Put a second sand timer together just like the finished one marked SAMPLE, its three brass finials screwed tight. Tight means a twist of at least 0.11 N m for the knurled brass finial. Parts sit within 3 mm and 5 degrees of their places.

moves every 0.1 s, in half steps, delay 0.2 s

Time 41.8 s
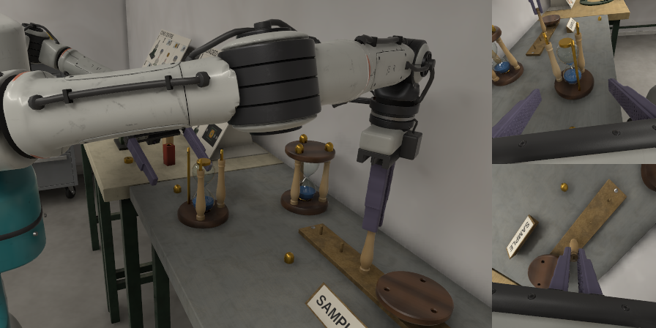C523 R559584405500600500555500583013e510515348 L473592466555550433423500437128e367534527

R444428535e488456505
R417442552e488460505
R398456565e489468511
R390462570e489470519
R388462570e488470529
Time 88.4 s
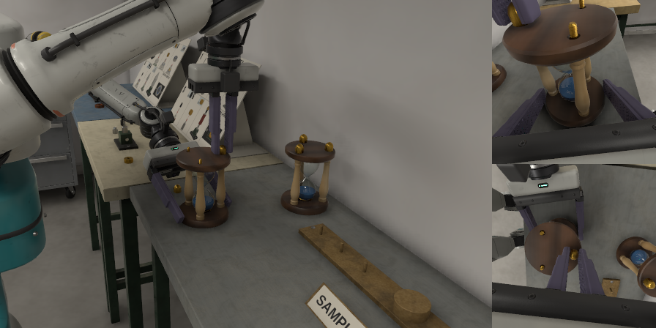C523 R494574456500600500592500539017e496497382 L487606450554550433422500437109e387542523

hold
R500496500500500500504
R500470498e490482495
R503448488500494500500
R511470447500468500500
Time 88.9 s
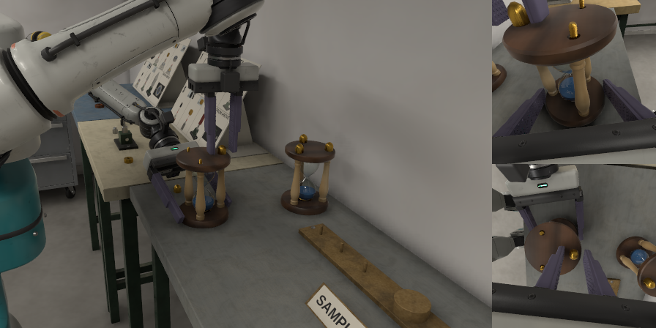C523 R494573456500600500592500539036e495495381 L487606450555550433422500437109e387542523

R521508403500440500500
R526532381500426500500e542516386
R527538377500424500500e534522382
R525538377498422500500
R525538377498422500500
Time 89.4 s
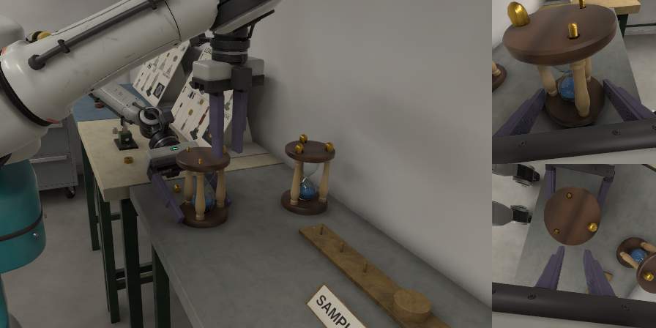C523 R498572435501600501566499575036e503496356 L487606450555550433423500437109e387543523

R527540377498424502500
R527540377498424502500e492546381
R527540375496422500500e480546383
R527538375496422498500e470552384
R527538375498424500500e458556388
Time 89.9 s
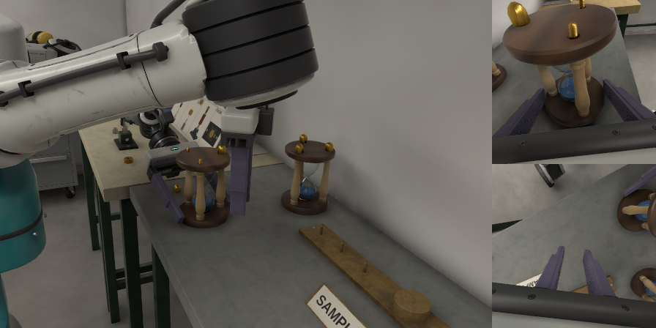C523 R506582402500600501499499600036e503509323 L487606450555550433423500437109e387543523

R527540375498424500500
R527540377498422500500
R527540377496424500500
R527538377496426500500
R524536385498428498500
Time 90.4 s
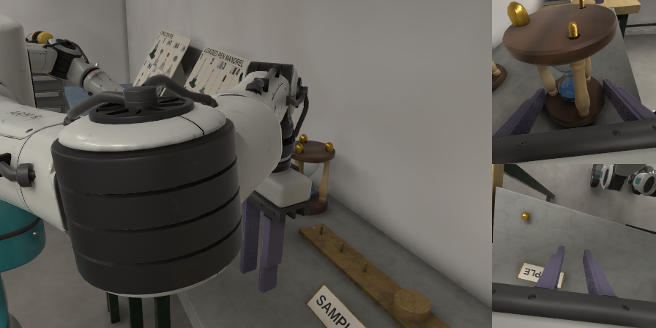C523 R513593368500600501433499574036e487526294 L487606450555550433423500437109e387542523

R519528407498442498500
R516520433498460500500
R510510464496480500500
hold
hold
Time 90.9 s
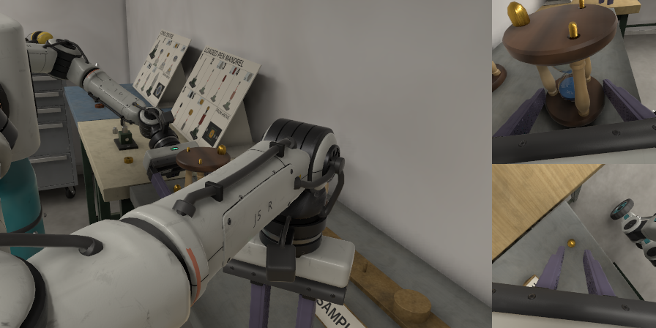C523 R518600344500600501405499530036e473535283 L487606450555550433422500437109e387542523

R500500500500500500500
hold
hold
R502518500e500508502
R502536500
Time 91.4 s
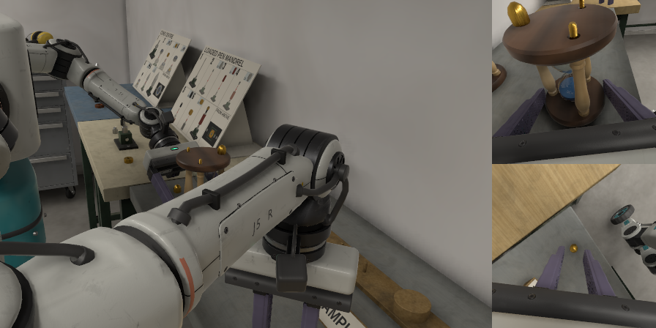C523 R518600344500600500404500529036e473535283 L487606450555550433422500437109e387542523

R500540500
R498534500500498500464
R500520500
R500506502500502500500
hold
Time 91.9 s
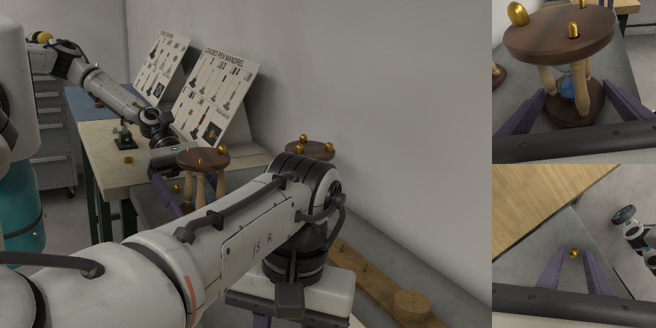C523 R518609344500600500404500529036e474536284 L487606450555550433422500437109e387542523

R500500500
hold
hold
hold
hold
R495472510500492500500
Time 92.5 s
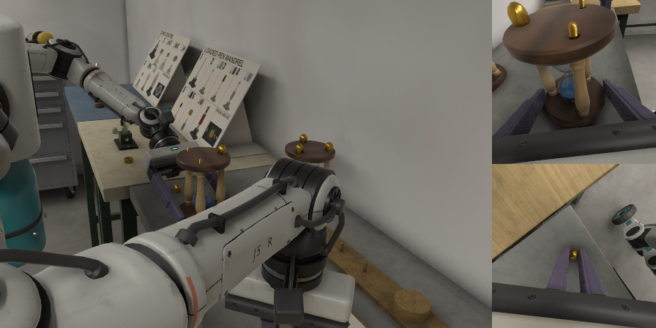C523 R518609344500600500404500530017e474535284 L487606450555550433422500437109e387542523

R491446528500480500500
R478442567500454500500
R467450600500428500500
R460454618500416500500
R458454620502414500500e576438580
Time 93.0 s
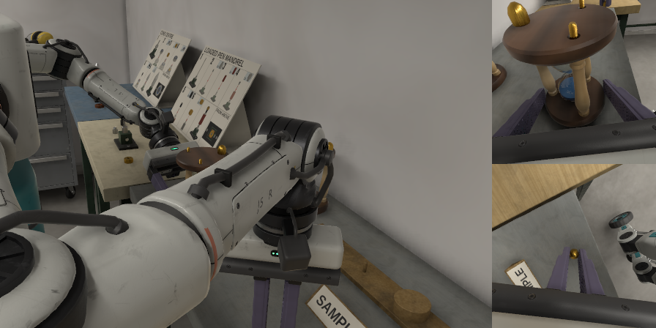C523 R514597357500600500400500496017e482530289 L487606450555550433423500437109e387542523

R458454620502414502500e571432592
R460454620502414502500e563434599
R459454622502414502500e554440609
R459452622502414500500e544446616
R457452622502414500500e532450620
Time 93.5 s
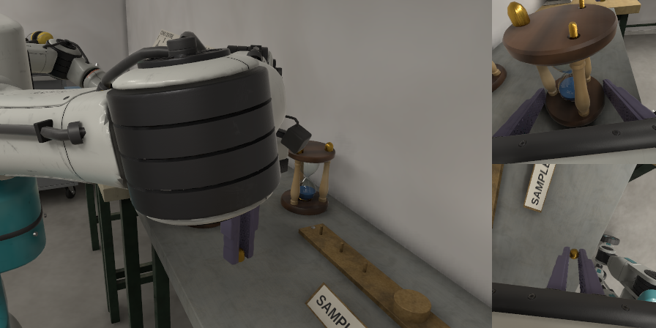C523 R502585390500600499434499425017e501512315 L487606450555550433422500437109e387542523

R457454622502414502500e522460621
R459454622502414502500e512468621
R461454622504414500500e502476620
R462454620504416500500e492482618
R462460612502420502500e484486611
